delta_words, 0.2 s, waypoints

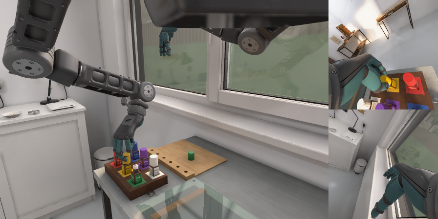R 6 11 1035, 0 100 0, -27 0 96, 96, tips 15 -12 123, 21 106 124, 4 106 125, -13 107 122. L -141 334 649, 0 100 0, 43 0 90, 19, tips 15 -29 124, 24 -63 125, 6 -63 125, -10 -42 58. Camera 432, -1 27 96, 100 3 0

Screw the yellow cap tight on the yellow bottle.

R right 0 tipaway 0 L left 1 away 1 ccw 11 open 7t500505500i499495500m500496500r500500500
